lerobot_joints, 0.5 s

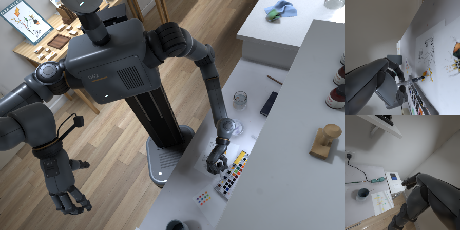R joints 76 69 -42 116 -107 94 -121, 494 -107 1258, 0 0 -100, 100 0 0, 96, tips 17 -13 122, 29 106 123, 6 107 125, -18 107 121. L joints -31 30 -11 92 -55 25 12, 409 284 789, 74 13 -66, -30 94 -15, 1, tips 17 -33 108, 25 -57 109, 6 -44 69, -13 -41 62. Torso joints 755. Base. Camera 710 230 1796, -56 -9 -82, 17 96 -22
{"right_j1.pos": 75.6, "right_j2.pos": 69.5, "right_j3.pos": -41.7, "right_j4.pos": 115.9, "right_j5.pos": -106.6, "right_j6.pos": 94.0, "right_j7.pos": -120.8, "right_grip.pos": 100, "right_thumb_x.pos": 16.8, "right_thumb_y.pos": -12.7, "right_thumb_z.pos": 121.9, "right_index_x.pos": 29.1, "right_index_y.pos": 106.0, "right_index_z.pos": 123.5, "right_middle_x.pos": 5.6, "right_middle_y.pos": 107.0, "right_middle_z.pos": 124.6, "right_ring_x.pos": -18.0, "right_ring_y.pos": 106.8, "right_ring_z.pos": 121.1, "left_j1.pos": -30.7, "left_j2.pos": 29.9, "left_j3.pos": -11.3, "left_j4.pos": 91.9, "left_j5.pos": -55.4, "left_j6.pos": 25.4, "left_j7.pos": 12.2, "left_grip.pos": 1, "left_thumb_x.pos": 17.2, "left_thumb_y.pos": -33.4, "left_thumb_z.pos": 107.7, "left_index_x.pos": 24.9, "left_index_y.pos": -57.4, "left_index_z.pos": 108.9, "left_middle_x.pos": 5.6, "left_middle_y.pos": -43.7, "left_middle_z.pos": 69.4, "left_ring_x.pos": -13.3, "left_ring_y.pos": -41.2, "left_ring_z.pos": 61.6, "t1.pos": 755.5, "forward.pos": 0.0, "left.pos": 0.0, "turn_left.pos": 0.0}

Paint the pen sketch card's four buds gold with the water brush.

{"right_j1.pos": 75.6, "right_j2.pos": 69.5, "right_j3.pos": -41.6, "right_j4.pos": 115.9, "right_j5.pos": -106.5, "right_j6.pos": 94.0, "right_j7.pos": -120.8, "right_grip.pos": 100, "right_thumb_x.pos": 16.8, "right_thumb_y.pos": -12.7, "right_thumb_z.pos": 121.9, "right_index_x.pos": 29.1, "right_index_y.pos": 105.9, "right_index_z.pos": 123.5, "right_middle_x.pos": 5.6, "right_middle_y.pos": 107.0, "right_middle_z.pos": 124.6, "right_ring_x.pos": -18.0, "right_ring_y.pos": 106.8, "right_ring_z.pos": 121.1, "left_j1.pos": -30.5, "left_j2.pos": 30.1, "left_j3.pos": -11.2, "left_j4.pos": 91.6, "left_j5.pos": -55.2, "left_j6.pos": 25.7, "left_j7.pos": 12.2, "left_grip.pos": 0, "left_thumb_x.pos": 17.9, "left_thumb_y.pos": -35.7, "left_thumb_z.pos": 106.8, "left_index_x.pos": 25.0, "left_index_y.pos": -55.4, "left_index_z.pos": 108.0, "left_middle_x.pos": 5.6, "left_middle_y.pos": -43.7, "left_middle_z.pos": 70.1, "left_ring_x.pos": -13.2, "left_ring_y.pos": -41.3, "left_ring_z.pos": 61.9, "t1.pos": 755.5, "forward.pos": -0.1, "left.pos": 0.1, "turn_left.pos": 0.0}
